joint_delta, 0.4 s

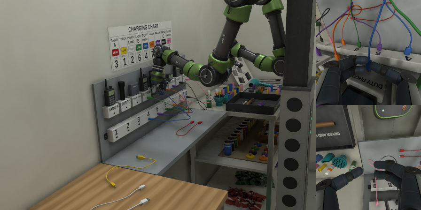R joints 18 -24 135 -34 -86 -108, 337 -358 220, 23 0 -97, 1 100 0, 21, tips 0 -19 130, 12 19 130, -12 18 130. L joints -19 18 93 -21 -105 -79, 576 42 217, 13 -38 -91, 12 92 -37, 4, tips 0 11 129, 12 -9 130, -12 -11 131. Torso joints 816. Base. Camera -281 1555 646, 48 -83 -27, -87 -49 -6

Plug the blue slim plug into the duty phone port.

R499502498500499500499t500500500i500500500m500500500 L505512485504507498496t500484489i500512493m500518487 B500500500
